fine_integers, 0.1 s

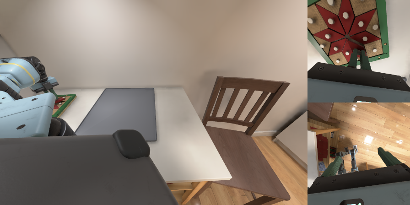R 386 -277 276, 0 0 -100, 0 -100 0, 110. L -44 853 59, 0 0 -100, 85 53 0, 11. Base. Head 57 37. Camera 196 73 426, 43 67 -60, 84 -54 0
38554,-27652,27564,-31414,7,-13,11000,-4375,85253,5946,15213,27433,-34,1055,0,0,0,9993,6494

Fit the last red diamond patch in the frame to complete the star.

38554,-27654,27550,-31415,7,-8,11000,-4418,85279,5746,15216,27429,-31,0,4,-1,1,9989,6494
